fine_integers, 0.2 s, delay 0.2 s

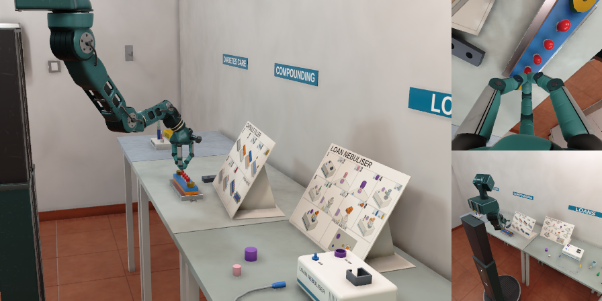R 475 364 94, 0 0 -100, -99 -11 0, 0, tips 0 -7 153, 7 4 154, -7 4 153. Base. Camera 88 -1678 655, 26 94 -23, 96 -27 0
47473,36410,9409,23386,-20973,38,0,0,-685,15312,654,377,15371,-687,397,15293,0,0,0

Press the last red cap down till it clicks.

47424,36288,9699,23395,-20979,34,0,0,316,14711,-763,-432,14472,627,-311,14492,-22,0,2
